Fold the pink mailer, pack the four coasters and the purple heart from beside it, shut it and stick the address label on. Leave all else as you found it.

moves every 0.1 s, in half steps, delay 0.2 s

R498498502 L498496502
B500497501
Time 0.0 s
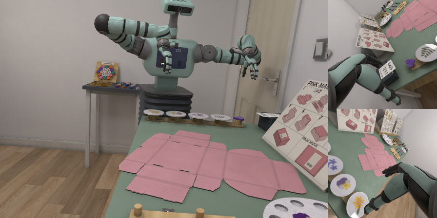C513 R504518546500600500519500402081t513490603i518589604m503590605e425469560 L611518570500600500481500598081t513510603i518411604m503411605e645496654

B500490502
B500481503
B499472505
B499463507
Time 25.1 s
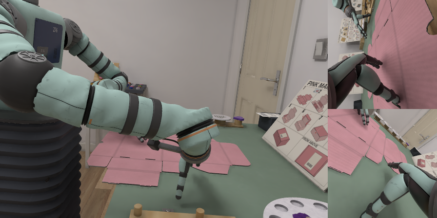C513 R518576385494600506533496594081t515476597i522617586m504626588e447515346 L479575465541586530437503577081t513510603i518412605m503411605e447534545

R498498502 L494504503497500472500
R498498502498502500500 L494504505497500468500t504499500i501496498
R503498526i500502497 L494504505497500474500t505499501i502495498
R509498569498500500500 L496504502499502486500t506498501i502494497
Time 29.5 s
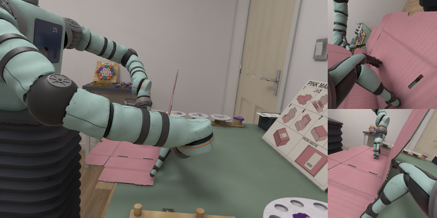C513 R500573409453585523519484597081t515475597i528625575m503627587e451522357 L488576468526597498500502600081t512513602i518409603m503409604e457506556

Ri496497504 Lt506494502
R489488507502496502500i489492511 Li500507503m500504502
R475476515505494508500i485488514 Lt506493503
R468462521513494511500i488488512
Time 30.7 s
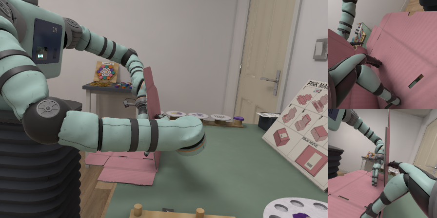C513 R496560423453573550510448585081t515475597i526616586m503627587e448533365 L488576468526597498500502600081t513512603i517411604m504410605e457506556

R533496529510500461500t499497498i493507492 Lm500503500
R530500533511504467500i486499503
R526500535509506475500t498498498i485489514
R520500538506506481500i485488514
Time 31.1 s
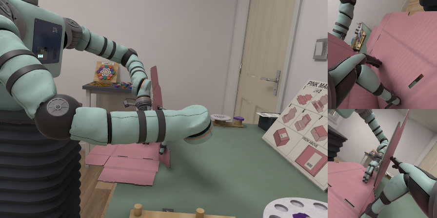C513 R505559429478582553491444582081t516473595i525627572m503627587e450534370 L488576468526597498500502600081t513512603i517410604m503410605e457506556

R514500541506504485500i491487513 Lm500501500
R507498531505502489500 Li501504502
R501498514502502496500
Rt490506503i514510490 Lm500500501
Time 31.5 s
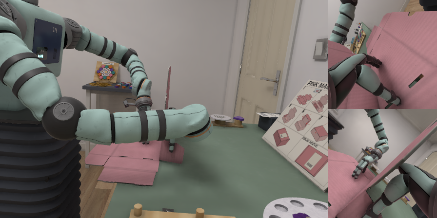C513 R508559436488581558487441580081t515471594i511614587m503627587e450536375 L488576468526597499500501600081t513511603i518410604m503411605e457506556

Rt488508504
R498498502i514511487
Rt493504501i515508487 Lt505495502
Rt494501498i514504492 Lm500499500
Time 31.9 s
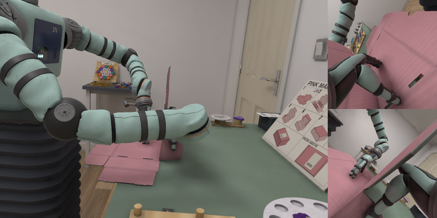C513 R509559437489581558487441580081t505478597i522622580m503627587e450536375 L488576468526597499500501600081t513511603i518410604m503411605e457506556

Ri509498501
Rt499500499i499493510 Li501503501
Rt503498500i488491513
Lt505496501m500499500
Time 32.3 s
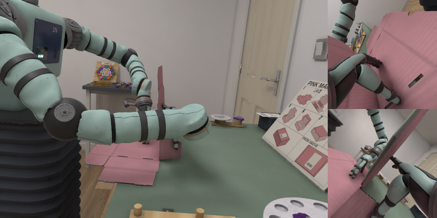C513 R509559437489581558487441580081t500477595i533625574m503627587e450536375 L488576468526597499500501600081t513511603i518410604m503410605e457506556

Rt496499499i490497504 Lm500498500
Rt490502498i493498501
Rt489504498i496500499 Lt505496501
Rt492505499i501501498
